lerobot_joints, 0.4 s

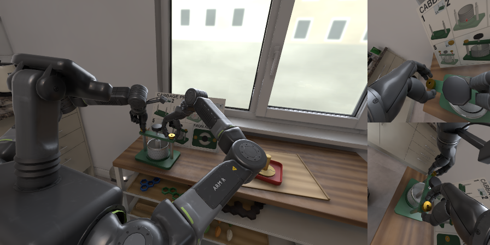R joints 113 28 -74 78 110 -77 -29, 584 -46 153, 0 1 -100, 15 99 1, 35, tips 15 22 124, 24 72 125, 7 71 125, -10 41 66, -22 39 60. L joints 130 23 -95 95 76 -104 105, 586 110 153, 1 0 -100, -77 -63 -1, 34, tips 15 -22 124, 24 -71 126, 6 -72 125, -10 -40 66, -22 -40 60. Torso joints 112. Base. Camera -25 -341 539, 84 33 -43, 38 -93 3
{"right_j1.pos": 112.5, "right_j2.pos": 28.4, "right_j3.pos": -74.0, "right_j4.pos": 78.5, "right_j5.pos": 109.8, "right_j6.pos": -76.8, "right_j7.pos": -29.0, "right_grip.pos": 37, "right_thumb_x.pos": 14.9, "right_thumb_y.pos": 21.7, "right_thumb_z.pos": 124.0, "right_index_x.pos": 24.0, "right_index_y.pos": 72.1, "right_index_z.pos": 125.4, "right_middle_x.pos": 6.6, "right_middle_y.pos": 71.4, "right_middle_z.pos": 125.0, "right_ring_x.pos": -10.0, "right_ring_y.pos": 40.5, "right_ring_z.pos": 65.8, "right_little_x.pos": -21.6, "right_little_y.pos": 39.3, "right_little_z.pos": 59.6, "left_j1.pos": 129.7, "left_j2.pos": 23.3, "left_j3.pos": -95.5, "left_j4.pos": 94.9, "left_j5.pos": 75.5, "left_j6.pos": -103.7, "left_j7.pos": 105.2, "left_grip.pos": 36, "left_thumb_x.pos": 14.9, "left_thumb_y.pos": -22.2, "left_thumb_z.pos": 124.0, "left_index_x.pos": 24.3, "left_index_y.pos": -71.3, "left_index_z.pos": 125.8, "left_middle_x.pos": 6.2, "left_middle_y.pos": -72.0, "left_middle_z.pos": 124.9, "left_ring_x.pos": -9.6, "left_ring_y.pos": -39.9, "left_ring_z.pos": 65.7, "left_little_x.pos": -21.6, "left_little_y.pos": -39.5, "left_little_z.pos": 59.6, "t1.pos": 112.2, "forward.pos": 0.0, "left.pos": 0.0, "turn_left.pos": 0.0}

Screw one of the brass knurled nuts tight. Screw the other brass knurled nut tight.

{"right_j1.pos": 112.7, "right_j2.pos": 28.6, "right_j3.pos": -74.2, "right_j4.pos": 79.0, "right_j5.pos": 109.3, "right_j6.pos": -76.2, "right_j7.pos": -27.3, "right_grip.pos": 27, "right_thumb_x.pos": 14.9, "right_thumb_y.pos": 25.7, "right_thumb_z.pos": 124.0, "right_index_x.pos": 24.0, "right_index_y.pos": 67.1, "right_index_z.pos": 125.4, "right_middle_x.pos": 6.6, "right_middle_y.pos": 67.4, "right_middle_z.pos": 125.0, "right_ring_x.pos": -10.0, "right_ring_y.pos": 40.6, "right_ring_z.pos": 65.7, "right_little_x.pos": -21.3, "right_little_y.pos": 39.1, "right_little_z.pos": 59.1, "left_j1.pos": 129.6, "left_j2.pos": 23.8, "left_j3.pos": -95.3, "left_j4.pos": 95.4, "left_j5.pos": 75.3, "left_j6.pos": -103.1, "left_j7.pos": 104.0, "left_grip.pos": 26, "left_thumb_x.pos": 14.9, "left_thumb_y.pos": -26.2, "left_thumb_z.pos": 124.0, "left_index_x.pos": 23.3, "left_index_y.pos": -64.3, "left_index_z.pos": 124.8, "left_middle_x.pos": 6.1, "left_middle_y.pos": -68.0, "left_middle_z.pos": 124.9, "left_ring_x.pos": -9.7, "left_ring_y.pos": -40.4, "left_ring_z.pos": 64.9, "left_little_x.pos": -21.4, "left_little_y.pos": -39.6, "left_little_z.pos": 59.1, "t1.pos": 112.2, "forward.pos": 0.2, "left.pos": 0.1, "turn_left.pos": 0.0}
